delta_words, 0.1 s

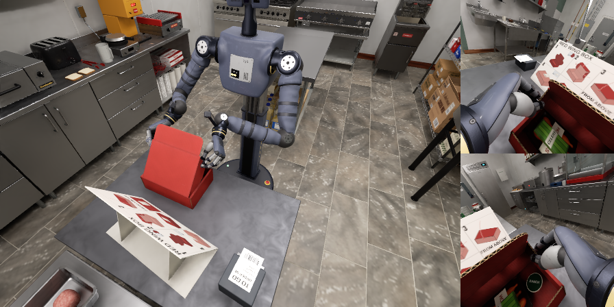R -340 671 723, 3 57 -82, -99 -8 -10, 0, tips 16 39 124, 18 56 127, 4 52 125, -12 46 120, -27 49 109. L -113 672 614, -66 57 -49, -55 7 83, 0, tips 17 -37 124, 19 -54 126, 3 -49 124, -12 -45 120, -27 -48 109. Base. Camera 845, 0 70 71, 100 0 0

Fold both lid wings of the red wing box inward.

R right 2 down 2 near 1 ccw 1 tipright 1 open 3t501498500i502502500m500502500r500503500l500502500 L left 3 down 1 away 2 cw 1 open 2t501502500i499498501m500497500r500498500l500498500 B500500500
